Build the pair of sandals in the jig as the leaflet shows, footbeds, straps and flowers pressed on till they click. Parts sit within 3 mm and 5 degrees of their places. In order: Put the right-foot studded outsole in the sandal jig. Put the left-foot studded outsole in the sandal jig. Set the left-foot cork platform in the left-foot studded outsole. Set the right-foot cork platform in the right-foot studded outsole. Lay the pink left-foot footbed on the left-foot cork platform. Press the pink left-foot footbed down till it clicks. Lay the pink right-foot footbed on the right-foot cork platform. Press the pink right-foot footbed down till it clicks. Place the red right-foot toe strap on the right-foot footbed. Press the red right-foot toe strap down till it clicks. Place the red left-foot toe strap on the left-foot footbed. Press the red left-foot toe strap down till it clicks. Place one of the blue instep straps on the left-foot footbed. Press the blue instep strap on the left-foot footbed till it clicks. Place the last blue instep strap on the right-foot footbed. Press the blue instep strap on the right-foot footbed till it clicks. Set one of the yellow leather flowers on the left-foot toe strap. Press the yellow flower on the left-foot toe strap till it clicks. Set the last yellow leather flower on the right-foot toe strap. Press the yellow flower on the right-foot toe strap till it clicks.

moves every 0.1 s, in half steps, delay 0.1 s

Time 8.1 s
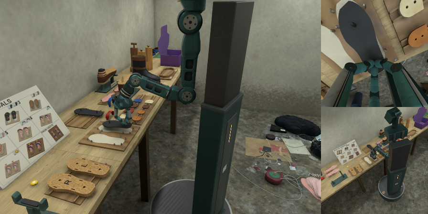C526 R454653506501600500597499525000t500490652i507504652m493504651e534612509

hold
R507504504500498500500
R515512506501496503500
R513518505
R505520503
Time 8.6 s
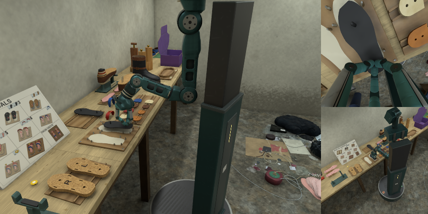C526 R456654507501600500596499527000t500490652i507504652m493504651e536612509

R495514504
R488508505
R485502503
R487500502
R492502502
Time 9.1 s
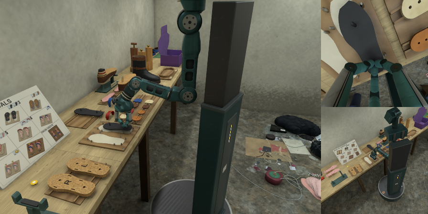C526 R454657508500600500596500527000t500490652i507504652m493504651e536612509

R497506501
R500510500
R500514500
R500514500
R500512500
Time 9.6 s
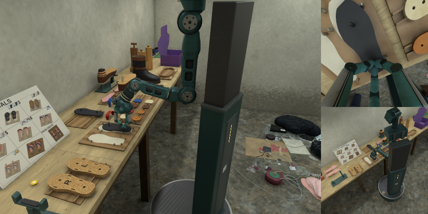C526 R453660508500600500596500526000t500491652i507504652m493504651e535612509

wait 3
R500500500t500513493i484490489m515491490
Rt500501500i499500500m501500500
Rt500499500i501500500m499500500
Rt500498499i501501499m499500499
Rt500498499i501501499m499500499
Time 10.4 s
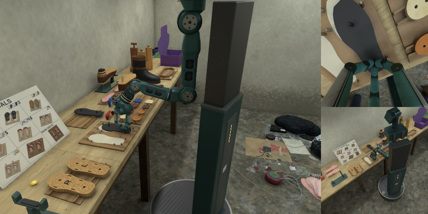C526 R453661508500600500596500527005t500489652i509505653m491505652e535612509

Rt500498499i502501499m499501499
Rt500494500i506504500m494504500
Rt500495501
Rm495503501
Ri502501501
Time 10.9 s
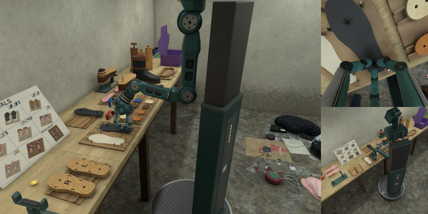C526 R453661508500600500596500526017t500483652i515508652m486508652e535612509

R500488500
R500466500
R490446510500498500500t500497500i503502500m497502500
R471436525500496500500
R448440545500492500500i502501500
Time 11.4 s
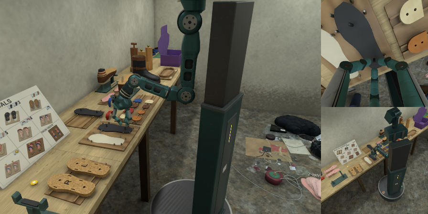C526 R451652510500600500596500528022t500480652i517510652m483510652e533612509

R433456561500490500500
R422470572501488498500
R419478574501488498500
R419484574500488500500
R419488574499488502500
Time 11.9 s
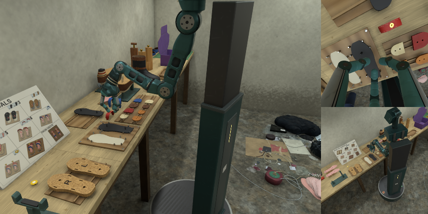C526 R432643528501600500593499537026t500479652i518511653m481511652e510608516

R417494573499488502500
R417500573502488501500
R420506573502488501500
R423514570499490502500
R439520558499494502500
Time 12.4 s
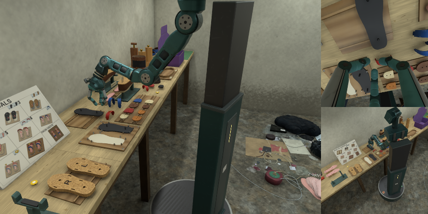C526 R409642548501600500588499548026t500479652i518511653m481511652e486595529

R461522538502496501500
R480518516
hold
R500502500
hold
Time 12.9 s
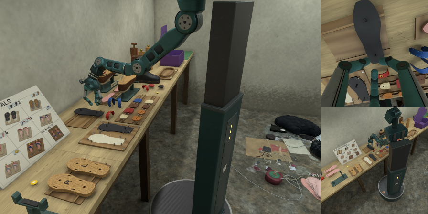C526 R401646555501600500587500550026t500479652i518511653m481511652e476584536

hold
R502516501
R504532502
R504546502
R504550502
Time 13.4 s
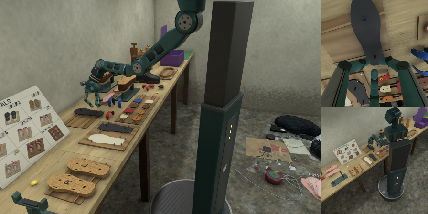C526 R402651555500600500587500550026t500479652i518511653m481511652e476584536

R502542501
R499528502
R500518500
R500512500
hold
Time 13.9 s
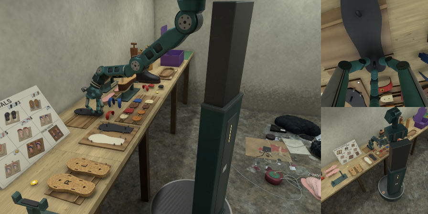C526 R402660556500600500587500550026t500479652i518511653m481511652e474581537

R500500500
hold
Rt500505500i496497500m504498500
hold
Rt500505500i495497500m504498500
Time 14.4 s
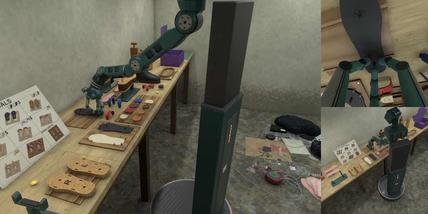C526 R402660556500600500587500550021t500481652i517510653m483510652e474581538

Rt500505500i495497500m504498500
Rt500505500i495497500m504498500
Rt500505500i495497500m504498500
Rt500505500i495497500m504497500
Rt500505500i495497500m504497500
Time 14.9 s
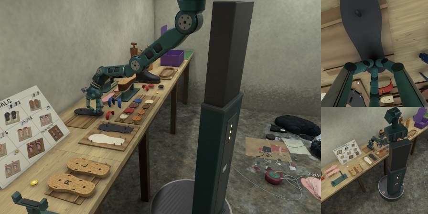C526 R402660556500600500587500550007t500489653i510506653m488507653e474581538

Rt500499500i499500499m504497500
Rt500506497i492495495m506496496
Rt500516491i480488486m518490487
Rt500521488i475485482m522487483
Rt500519488i476486482
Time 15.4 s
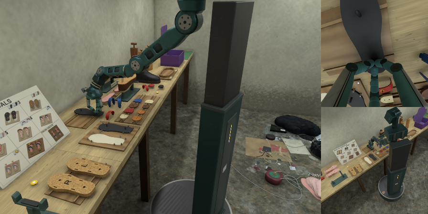C526 R402660556500600500587500550002t500491652i508505653m491505652e474581538

hold
Rt500518489
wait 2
R500480500
R502460496
R513452480
R525452459
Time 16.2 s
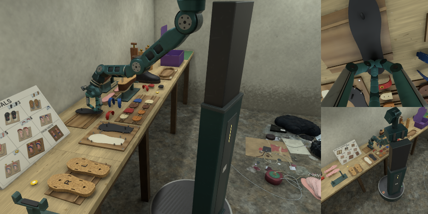C526 R402656555500600500587500550001t500492652i508504652m492505651e476584537

R539458437t500521487i474484479m523486482
R550468420t500523485i471483476m526485479
R556478414t500525483i469481473m528484476
R554484413
R554490413m528484477
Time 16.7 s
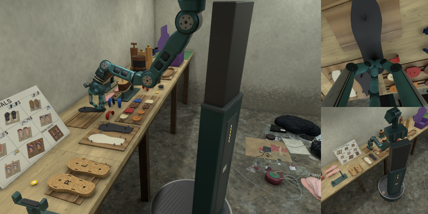C526 R413646538500600500587500550001t500492652i507504652m492504651e490599525

R555494411498500499500
R555496411
R555498411
R555502411
R554506413
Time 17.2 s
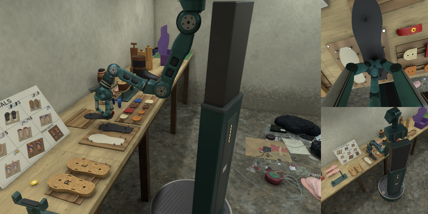C526 R429645513500600500587500550000t500492652i507504652m492504651e506607513

R554510413
R556514414
R551520418
R546526427
R533528447499500497500i470481473
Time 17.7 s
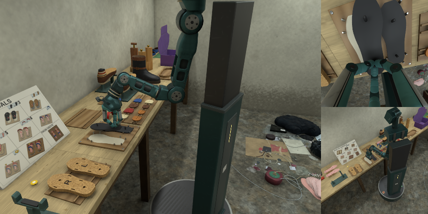C526 R444648489500600500587500550000t500492652i507504652m492504651e521611508

R519526469i470481473
R508516486i470481473
Ri470481473
R500500500499500502500i470481473m527484478
Ri470481473
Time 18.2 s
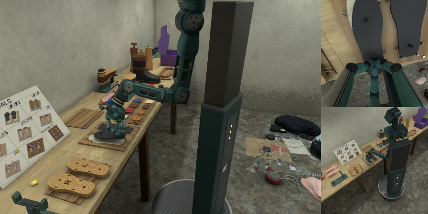C526 R449653481502600500587499550000t500492652i507504652m492504651e525611507

Ri470481473
R501500503i470481473
R501512503i470480473
R499524502501500503500i470480473
R494520503i470480473
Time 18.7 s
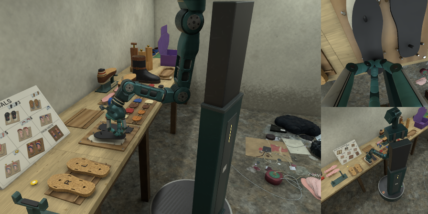C526 R449654481501600500587499550000t500492652i507504652m492504651e526612507

R489508503i470480473
R486502504i470480473
R486502504i470480473
R489502503i470480473
R496504503t501525482i470480473
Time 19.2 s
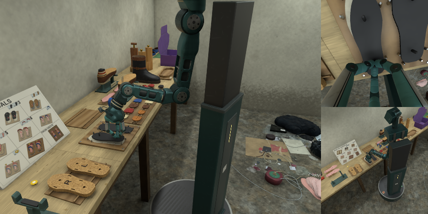C526 R446657482500600500587500550000t500492652i507504652m492504651e524611507

R500510500i470480473
R500516500i470480473
R500514500t501525483i470480473m527484478
R502510501t501525483i470480473m527484478
R500506500t501525483i470480473m527484478
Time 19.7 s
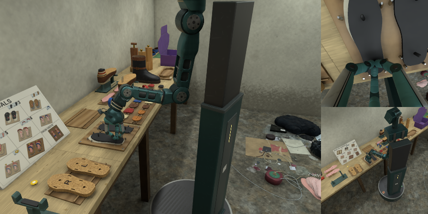C526 R446660482500600500587500550000t500492652i507504652m492505651e524611507

Rt501525483i470480473m527484478
Rt501520488i476483480m521487485
Rt501518489i478484483m519488487
Rt500514492i483488487m515491490
Rt500505497i494495496m505497497
Rt500500499i501500500m500500499
Rt500499500m499500500
